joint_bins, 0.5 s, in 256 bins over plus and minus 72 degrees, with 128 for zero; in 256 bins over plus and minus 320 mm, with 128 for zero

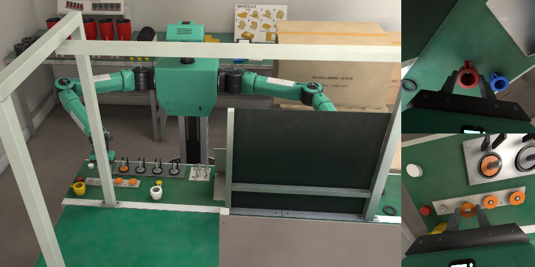R joints 101 60 -113 107 -90 75 -134, 555 -347 57, 2 -1 -100, 0 100 -1, 37. L joints 93 76 -99 62 -86 84 -70, 542 745 78, 0 0 -100, -83 -56 0, 52. Torso joints 484. Base. Camera 1988 273 1293, -82 -9 -56, -10 100 -2

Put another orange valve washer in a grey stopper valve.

131 120 134 148 130 133 155 1 133 154 134 180 122 138 118 97 129 128 128 128
